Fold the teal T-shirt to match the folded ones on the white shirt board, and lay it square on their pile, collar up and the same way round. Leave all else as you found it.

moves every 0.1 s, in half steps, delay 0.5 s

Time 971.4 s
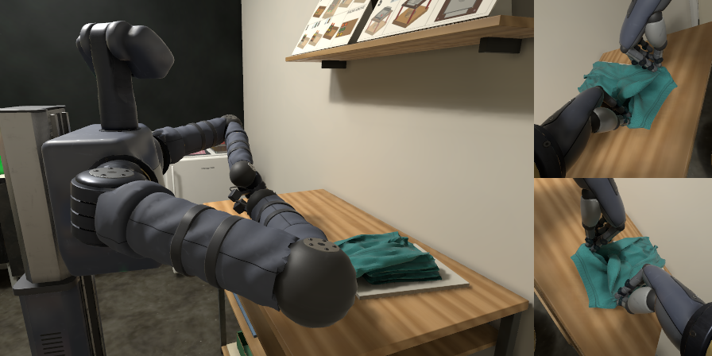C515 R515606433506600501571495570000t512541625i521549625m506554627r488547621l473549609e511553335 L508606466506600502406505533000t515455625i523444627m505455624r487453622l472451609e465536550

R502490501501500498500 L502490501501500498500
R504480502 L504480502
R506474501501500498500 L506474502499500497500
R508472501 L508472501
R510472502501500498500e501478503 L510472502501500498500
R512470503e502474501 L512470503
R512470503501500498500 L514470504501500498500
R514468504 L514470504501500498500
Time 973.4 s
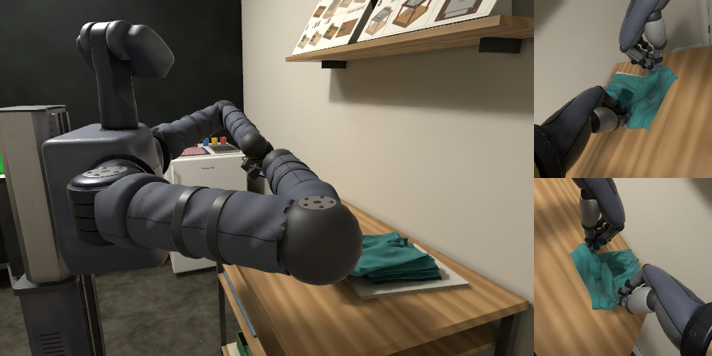C515 R527583436512599503570489570000t512541625i521549625m506554627r488547621l473549609e512540336 L520583469513599503406511533000t515455625i523444627m505455624r487453622l472451609e461523550

R544478510500500496500 L544478508500500496500
R545480511502500496500 L545480511
R547482512502500496500 L545484511502500496500
R548484510502500496500 L547484512502500496500
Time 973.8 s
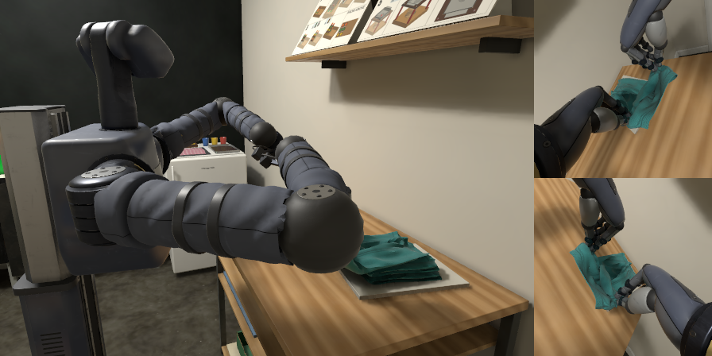C515 R536576437515599504570487570000t512541625i521549625m506554627r488547621l473549609e512536337 L528576471515599504407513533000t515455625i523444627m505455624r487453622l472451609e461519548

R548486510502500496500 L548486510500500496500
R550488511502500494500 L550488511501500494500e514496487
R550490511501500494500 L550490511
R550494511 L549492513502500496500
